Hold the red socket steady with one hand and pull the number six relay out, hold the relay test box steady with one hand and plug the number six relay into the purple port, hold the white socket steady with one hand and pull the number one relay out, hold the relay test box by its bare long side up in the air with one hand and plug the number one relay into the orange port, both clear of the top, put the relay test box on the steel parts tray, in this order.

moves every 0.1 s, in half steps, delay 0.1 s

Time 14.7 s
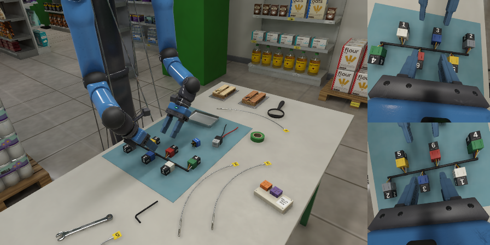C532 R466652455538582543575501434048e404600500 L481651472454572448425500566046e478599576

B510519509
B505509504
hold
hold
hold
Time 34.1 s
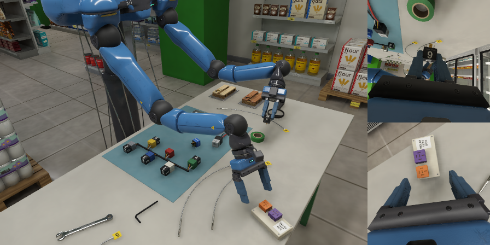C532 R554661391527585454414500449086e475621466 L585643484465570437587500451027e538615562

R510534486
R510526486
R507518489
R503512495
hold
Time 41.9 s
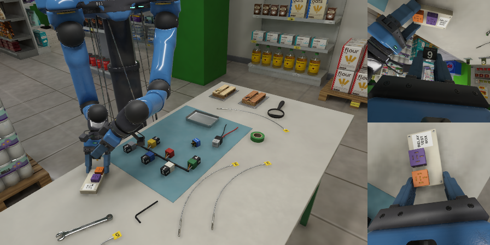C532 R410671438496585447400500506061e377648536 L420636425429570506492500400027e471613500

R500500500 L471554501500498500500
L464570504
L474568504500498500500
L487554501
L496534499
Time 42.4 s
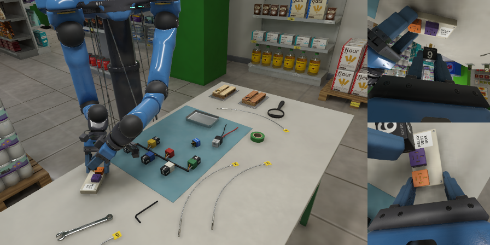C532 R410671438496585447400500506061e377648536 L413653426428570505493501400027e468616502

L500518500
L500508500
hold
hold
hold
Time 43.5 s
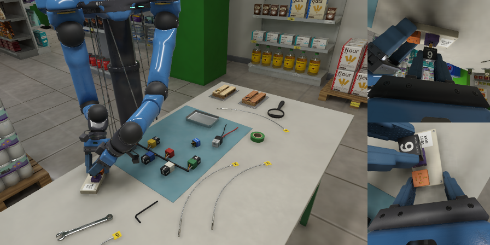C532 R410671438496585447400500506061e377648536 L412657427429570505494500400027e468617503

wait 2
L500502500500502500500
L500506500
L500506500
L500506500
L500506500
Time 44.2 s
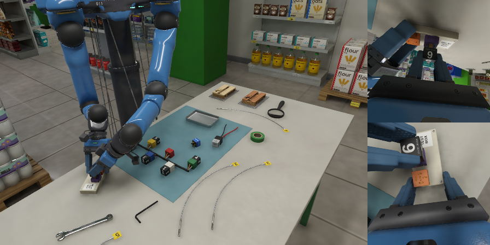C532 R410671438496585447400500506061e377648536 L412658427429570506493500400027e467616502

L500506500
hold
hold
L501520502509500496500
L503532505514500491500
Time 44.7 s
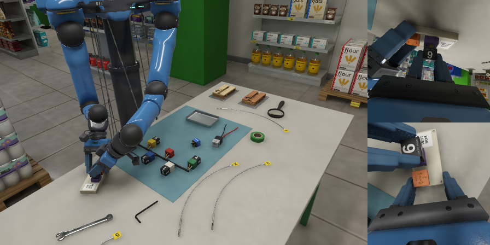C532 R410671438496585447400500506061e377648536 L412659427429570506493501400027e467616502

L502530509506500485500
L502530511492500482500
L504528511485502492500
L506528510488502505500
L506528508504500511500
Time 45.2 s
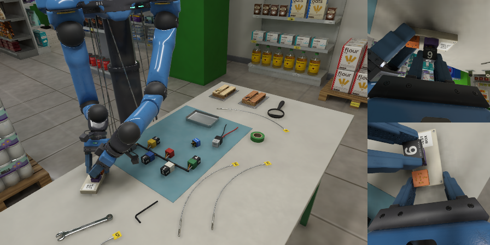C532 R410671438496585447400500506061e377648536 L412660427431572502493496400027e467617504

L505528503516502510500
L501528502519502496500
L499528504517500481500
L499528506506500475500
L500528508493502478500
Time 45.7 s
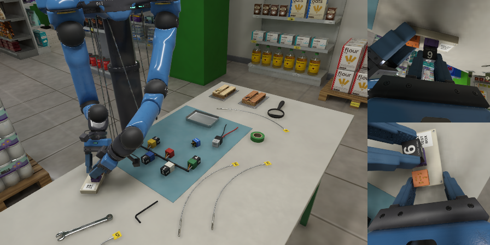C532 R410671438496585447400500507061e377648536 L412660427429570508493505400027e468613500

L502528511485502492500
L504528509486500507500
L504528507501500513500
L505528503516502510500
L501528502521500497500
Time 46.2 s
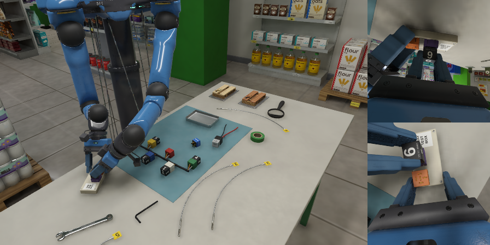C532 R410671439496585447400499507061e377648536 L412661427426568503493497400027e468619505

L500528502519500482500
L499530506506500477500
L498528508491500479500
L502528509485500492500
L504528509488502507500
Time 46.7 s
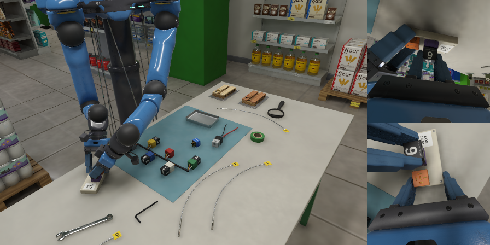C532 R410671439496585447400500506061e377648536 L412661427433574504493500400027e466616502

L505528505501502513500
L503528503514500510500
L501530504513500497500
L501530506506500485500
L501530506
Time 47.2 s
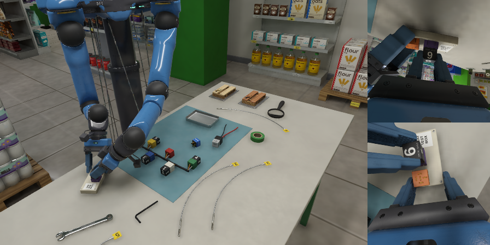C532 R410671439496585447400500506061e377648536 L412661427427568505493500400027e468616502

hold
L501530506504500493500
hold
hold
L501528504512500493500
L501528502516500492500
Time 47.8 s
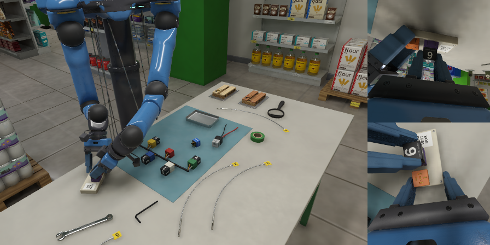C532 R410671439496585447400500506061e377648536 L412661427429570505493501400027e468616503

L499528504505502487500
L500528508492502484500
L500528508487500493500
L502528509488500505500
L503526507499502504500
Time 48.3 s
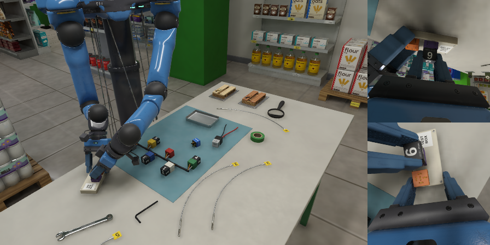C532 R410671439496585447400499506061e377648536 L412661427431573503493497400027e467617503

L501524504511502498500
L500514502510502500500
L499504498
R500502498 L499500498501500502500
R500504500502500500500 L499498498501500502500
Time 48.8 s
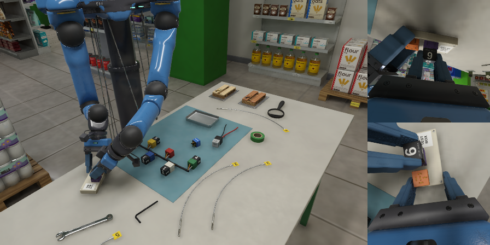C532 R410671438496585447400499507061e377648536 L412661427430571505493500400027e467616502

hold
hold
R500502502 L500500500
R500502500500498498519 L500502502502500500515
hold
hold
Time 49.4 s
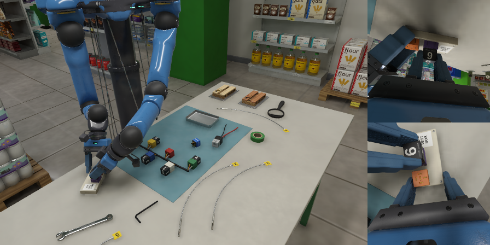C532 R410671438496585447400500506061e377648536 L412661427430571505493500400027e467616502

hold
R502500500502500500500
L500500500
R500500500
hold
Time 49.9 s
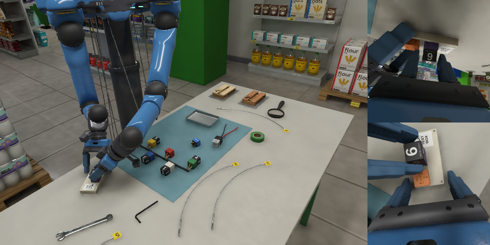C532 R410671438496585448400499506080e378648535 L412662427429570506493501400042e467616502

R500498502 L502498500
R501492506 L506494499
R501480513 L515484499
R501458521 L529464499
R502438527500502498462 L539446499502498500506
R499432522507512489500 L545440500511486498500
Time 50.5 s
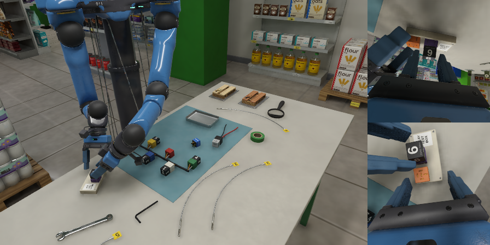C532 R410666441496585448400499506080e377648536 L416658427429571506493501400042e469616502

R495436511515524479500 L548446505521470497500
R489456493523540462500 L551470512536450496500
R487478478529552447500 L552494514548434495500
R487486470529560437500 L552506516555426494500
R487486468529562431500 L553508519556422497500
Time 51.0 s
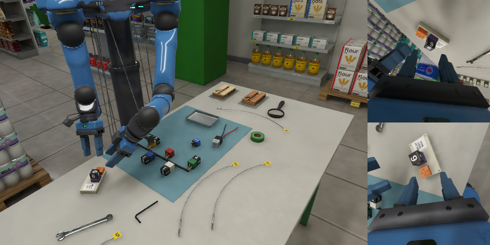C532 R409652442509592461409524535043e382648524 L429647429431572498529526408048e475622507

R487486470535562430500 L553510519553420500500
R488486471543562432500 L553510519553420502500
R488486471548560435500 L553508519552418504500
R489486469553556441500 L553508519552418506500
R490492471556548447500 L554508517550418508500
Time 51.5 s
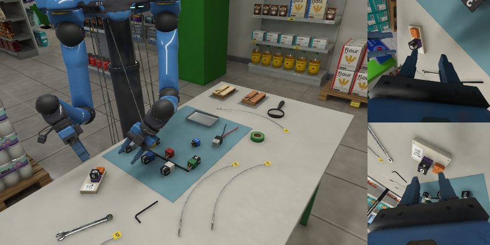C532 R405648432553582479479537591042e376645509 L446649434438577484578560485048e481633520

R495502476553540457500 L554508517549418512500
R506524485541524475500 L553508519546416513500
R516546493527506490500 L553508519544416515500
R525550500515498499500 L555508519543416516500
R529544501506498501500 L555508519542416520500
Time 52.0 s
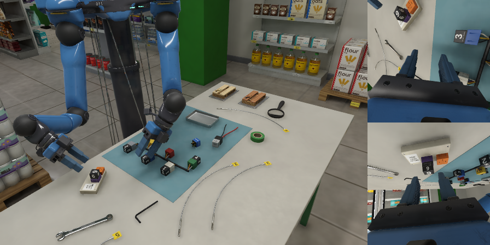C532 R406655428570571495507500600042e374643504 L461652439446579472548556567048e484638529

R527534500 L554506517540416522500
R521524499500500502500 L554506517538416521500
R512514501 L553508519538414523500
R506506501 L553508519535414527500
R502500500 L551506518530416528500
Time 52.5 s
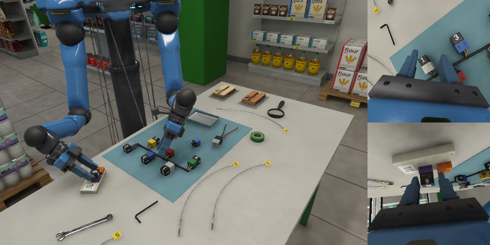C532 R412662428569572496506499600042e376643506 L474653444455581463477530593048e486641536

L547506517527422525500
L536504513520442519500
L523504507513464513500
L512500503507482506500
L502500500
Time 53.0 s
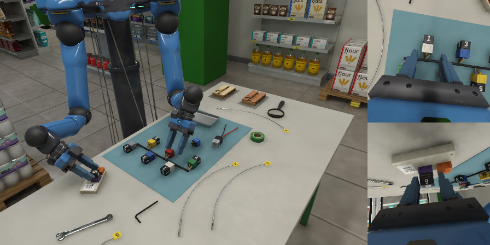C532 R412662428569572496506499600042e376643506 L485655447464582455423501564048e488643542

R500500500
hold
hold
R502498499
R503498495499498498460
R501498496499498498460
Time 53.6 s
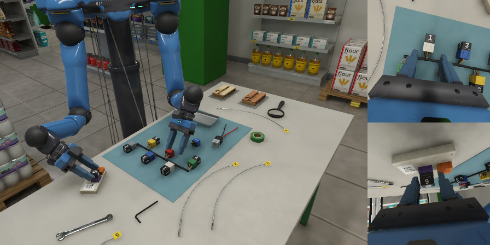C532 R412662427569572496506499600042e376643505 L486655448464582455422500563048e487643542

R500500498500500500460
R500500500
R500500500500500500469
hold
R500498502
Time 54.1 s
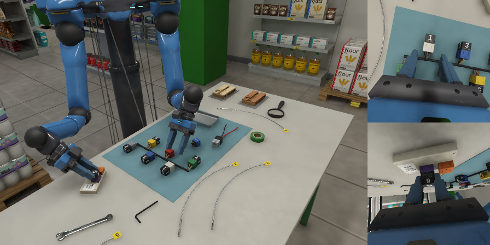C532 R412662427570572496506500600027e376643505 L486655448464582455422500563048e487643542

R500488502
R500474500
R500454500500498502500
R501442502494498507500
R504448507481496520500
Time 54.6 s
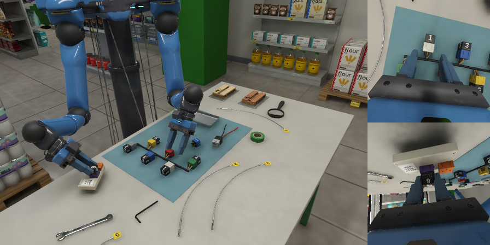C532 R412655427569573496505500600027e376643503 L486655447464582456422500563048e487643542

R508460510465492535500
R509472512454486547500
R511480515449482558500
R509484514452478565500
R509488514457474570500
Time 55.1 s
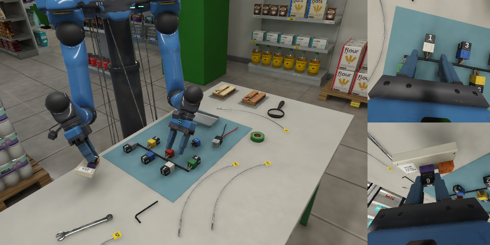C532 R414646430536589471485536592027e381644507 L486655448464582456422500563048e487643542

R507502516469474577500
R506520518481476582500
R508536520493478581500
R507544522500480578500
R508544518491480574500
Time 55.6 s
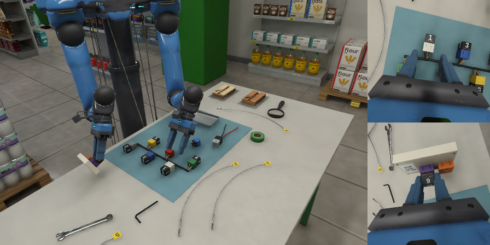C532 R416651435478586455439524575027e391645515 L486655447464582456422500563048e487643542

R509538514481478563500
R508526510481482545500
R504514507487488528500
R501506502493494513500
hold
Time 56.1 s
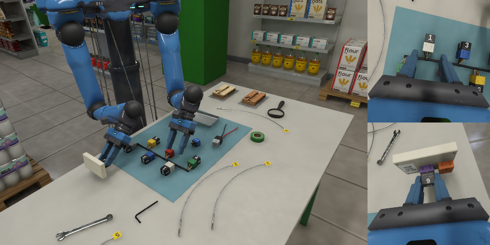C532 R419659438452563439422501563027e391647524 L486655448464582455422500563048e487643542

R500500500500500500500
hold
hold
R500508500502500499500
R500522500505500497500
R500536500510500494500
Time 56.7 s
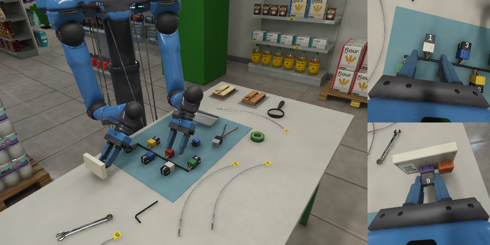C532 R419660438452564440422500563027e390647524 L486655448464582455422500563048e487643542

R500544502512502491500
R500538502508502492500
R500526500
R502514500
R502514500502498499515
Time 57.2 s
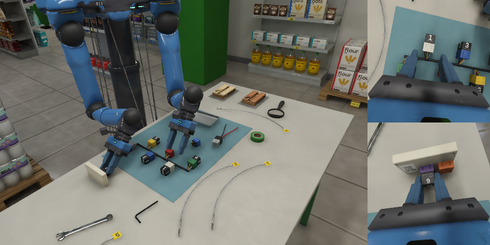C532 R418669438455570445423500564027e389647524 L486655448464582455422500563048e487643542

hold
hold
hold
hold
R500498502
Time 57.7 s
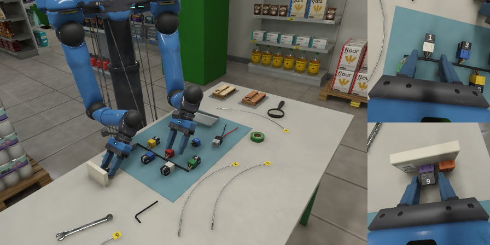C532 R419671437455570445422500563042e389647524 L486655447464582456422500563048e487643542

hold
hold
hold
hold
R505492505 L500498500
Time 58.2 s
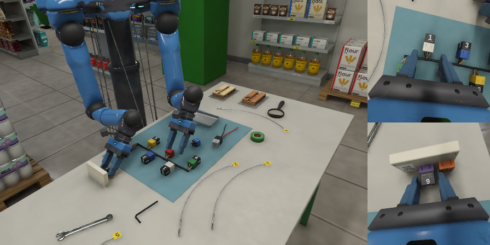C532 R419671438456571445422500563042e389647524 L486655448464582455422500563048e487643542

R511480513
R519460523
R527444527503500497504
R545440519510498486500 L500498500
R563450505519494474500
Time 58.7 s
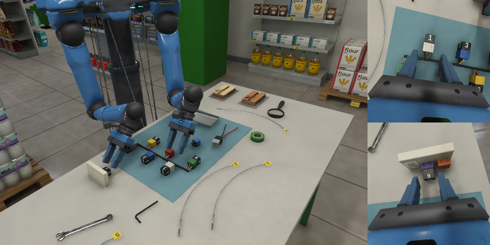C532 R423662442457571445422501563042e391647524 L486655448464582455422500563048e488643542

R588472484530488454500
R609494466540488435500
R615502464552492430500 L500500500
R613500467561496432500
R597498474564498445500
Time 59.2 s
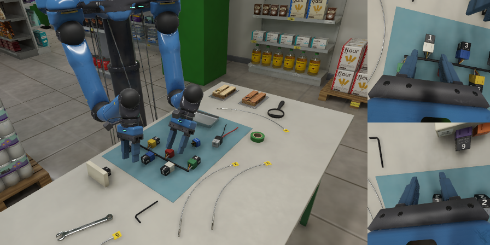C532 R448656438500596470422518559046e402640507 L486654448464582455422500563048e488643542

R581496480565496462500
R572494482562496472500
R559492487556494480500
R541494491546492488500
R522496495526494494500
